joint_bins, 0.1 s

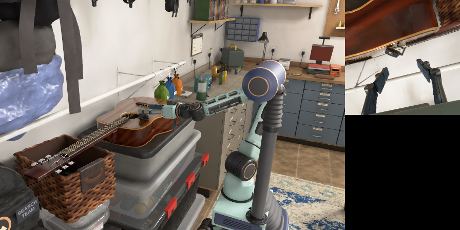R joints -58 -34 -46 139 -133 36 119, 534 -51 1123, 98 -10 -14, 11 99 4, 87. Torso joints 178. Camera -148 1193 1622, 37 -86 -35, -91 -41 3

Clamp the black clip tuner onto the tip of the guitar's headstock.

127 127 126 128 125 127 129 153 128
